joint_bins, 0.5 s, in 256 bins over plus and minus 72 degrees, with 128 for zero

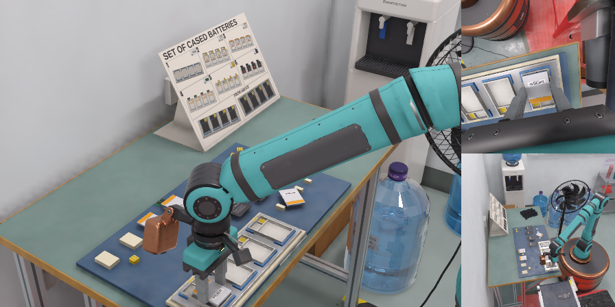R joints -29 -3 123 0 60 30, 507 247 55, 0 1 -100, 2 100 1, 45. Camera 34 904 863, 47 -71 -53, -84 -55 0

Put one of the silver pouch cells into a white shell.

128 128 128 128 128 128 96
